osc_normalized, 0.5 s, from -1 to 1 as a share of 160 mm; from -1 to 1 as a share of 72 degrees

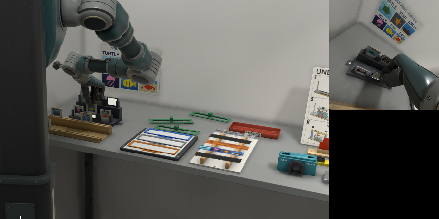R 601 -80 79, 9 -4 -100, 86 -50 10, 0, tips 15 39 124, 17 51 126, 6 45 63, -10 43 56, -22 42 51. Base. Camera -1188 -323 651, 95 -2 -31, -1 -100 4

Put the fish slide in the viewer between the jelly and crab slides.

[-0.001, 0.001, -0.075, 0.000, 0.000, 0.000, 1.00, 0.008, 0.002, 0.005, 0.000, 0.000, 0.000, 0.000, 0.000, 0.000, 0.000, 0.000, 0.000, -0.004, 0.006, -0.008, 0.000, 0.000, 0.000]
